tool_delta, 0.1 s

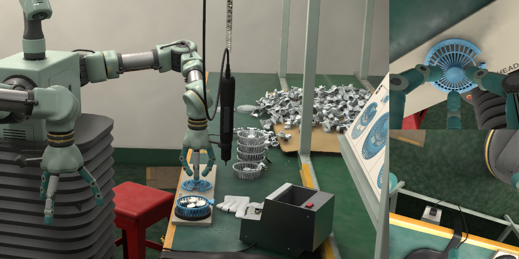R -295 614 1379, 0 100 0, 23 0 97, 142, tips 0 -82 147, 71 41 147, -71 41 147. L 14 729 1882, 0 100 0, -5 0 -100, 33, tips 0 24 146, 21 -12 146, -21 -12 146. Base. Camera 786, 0 30 95, 100 -1 0

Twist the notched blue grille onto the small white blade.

R500500500 L499501516500500499501t500500500i500500500m500500500 B500500500
